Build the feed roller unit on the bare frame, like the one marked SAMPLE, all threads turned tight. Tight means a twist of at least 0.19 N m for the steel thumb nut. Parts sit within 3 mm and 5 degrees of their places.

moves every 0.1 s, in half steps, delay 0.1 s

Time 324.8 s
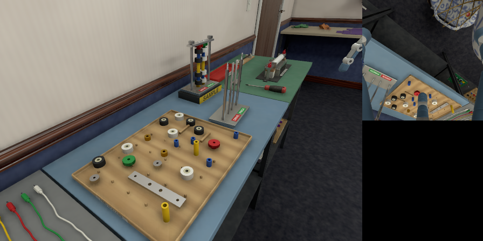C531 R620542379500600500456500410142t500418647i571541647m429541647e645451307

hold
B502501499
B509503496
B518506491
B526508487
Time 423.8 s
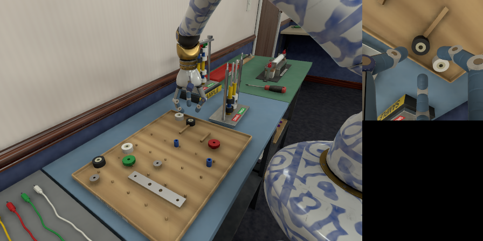C531 R500588418500600500413500549047t500468646i527516647m473516647e524484352

hold
hold
R504524502
R507548502
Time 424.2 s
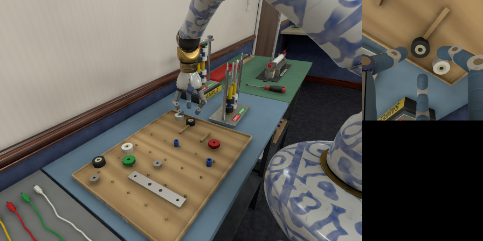C531 R500591417500600501413499550047t500468646i527516647m473516647e524485352

R504556502
R503548500
R502530499
hold
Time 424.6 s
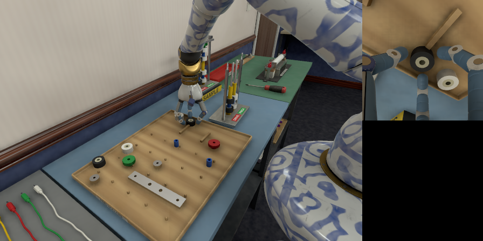C531 R501602418500600500413500550047t500468646i527516647m473516647e522490355

R500500500
hold
Rt500502500i497499500m503498500
Rt500505500i495497500m505497500
hold
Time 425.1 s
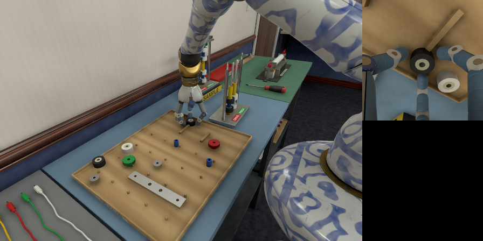C531 R501603418500600500413500550044t500469646i526515647m474515647e522490356

Rt500504500i495497500m505497500
Rt500504500i495497500m505497500
Rt500504500i495497500m505497500
Rt500501500i498499499m502499499
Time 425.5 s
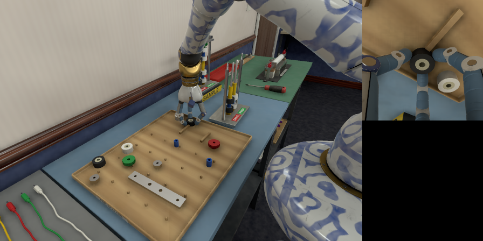C531 R501603418500600500413500550033t500474647i521512647m479512647e522490356

Rt500504498i494497497m506497497
Rt500507497i490494495m510494495
Rt500509497i488494495m511493495
R500496500t500508497i489494495
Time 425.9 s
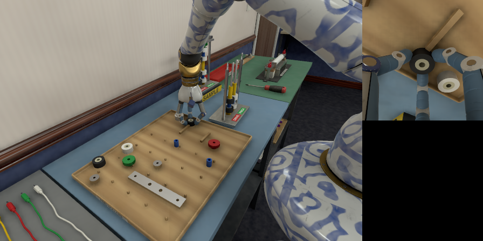C531 R501603418500600500413500550031t500475646i520511646m480511646e522490356

R500478500
R503454500500498500500
R507430502500488500500
R512416503499476498500e525458484
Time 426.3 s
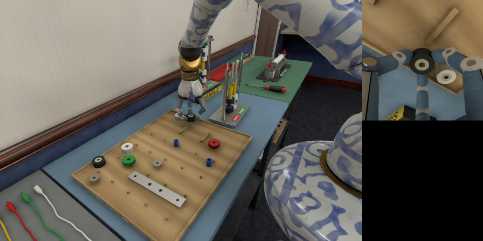C531 R502596418500600500412499548030t500476646i520511646m480511646e523488355

R518410507499468498500e531456485
R520410507500464500500e538456487
R527410510500464500500e540458490
R531410512499466498500e541462492
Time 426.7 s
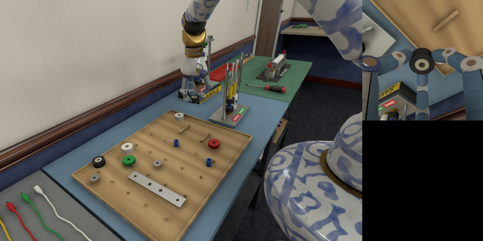C531 R505579419500600501404500529030t500476646i520511646m480511646e530478351

R535414514499466498500e541466495
R539418516500466500500e542468496
R547420517500464500500e543470498
R554426520500464500500
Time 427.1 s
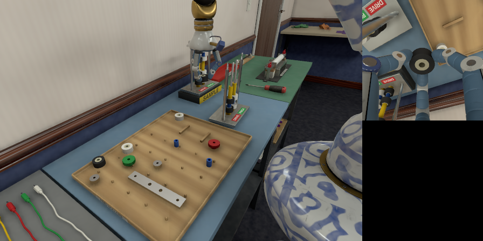C531 R514558422500600501400500500030t500476646i520511646m480511646e540469349

R561434522500466500500
R568444525499466498500
R575458527499466498500
R577472530500468500500
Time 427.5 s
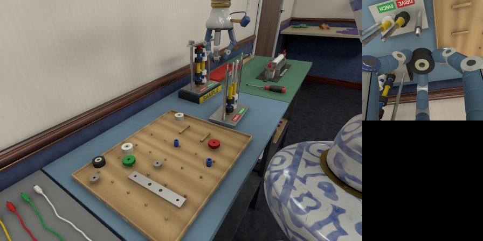C531 R526545426500600500403500477030t500476646i520511646m480511646e549464350

R565488524500480500500
R547500517
R526504508
R510502503
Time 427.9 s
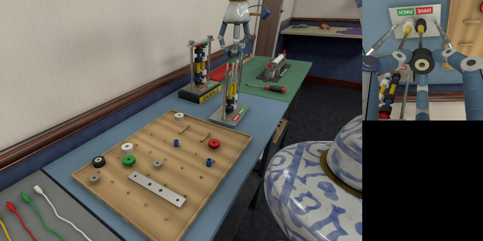C531 R540542431500600500408500462030t500476646i520511646m480511646e555463352

hold
hold
R497518500
R496532498
R497532500
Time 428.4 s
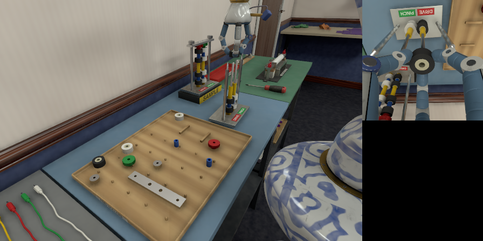C531 R541544431500600500407500462030t500476646i520511646m480511646e555463353

R500526500
R500536500
R499554498
R500574500500498500500e480518517
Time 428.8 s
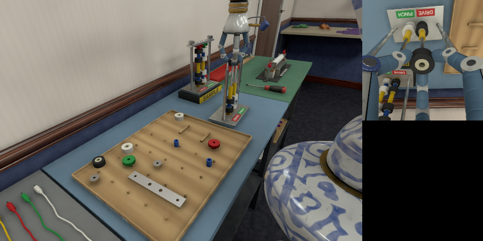C531 R541551431500600500407500462030t500476646i520511646m480511646e554464354

R500584500e475522521
R499570498500500500500
R499546498
R502522499
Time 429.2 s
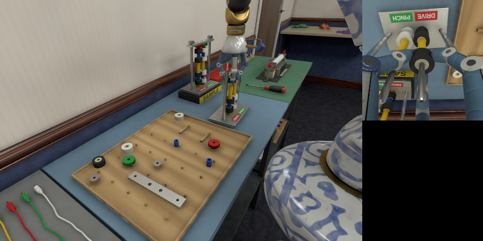C531 R541566431500600500408500461030t500475646i520511646m480511646e550468359

R500506500
hold
hold
Rt500506498i492496497m508496497
R500496500t500502499i497499499m503498499
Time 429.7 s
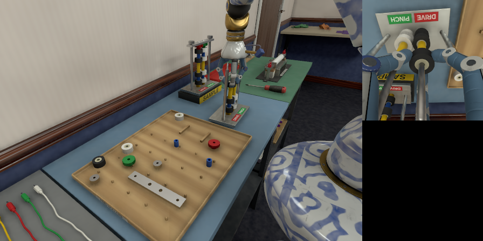C531 R541570431500600500408500462030t500475646i520511646m480511646e549469359

Rt500499500i501500500m499500500
R500492500t500499500i501501500m499501500
R500476500t500498500i501501500m498501500
R500452500t500498500i502501500
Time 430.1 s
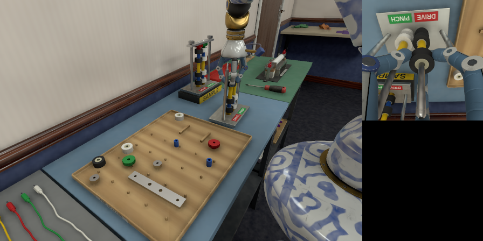C531 R541569431500600500408500462034t500474646i522512647m479512647e549469359

R500426500t500495500i505503500m494503500
R499408498t500496500i505503500m495503500
R494400495m496503500
R482406489500496500500
